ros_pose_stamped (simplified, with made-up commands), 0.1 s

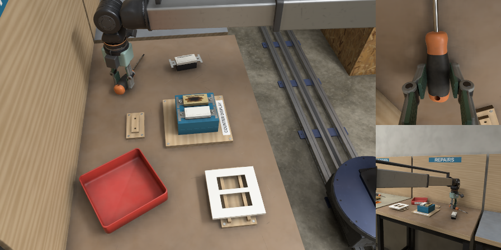R 1063 -176 20, 0 0 -100, -92 40 0, 32. Base. Camera 944 572 700, -7 -63 -77, -99 11 0
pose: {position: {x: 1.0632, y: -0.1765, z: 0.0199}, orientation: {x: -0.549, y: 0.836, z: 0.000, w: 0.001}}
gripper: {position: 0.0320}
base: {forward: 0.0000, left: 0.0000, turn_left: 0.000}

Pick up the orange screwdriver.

pose: {position: {x: 1.0632, y: -0.1765, z: 0.0249}, orientation: {x: -0.549, y: 0.836, z: 0.000, w: 0.001}}
gripper: {position: 0.0002}
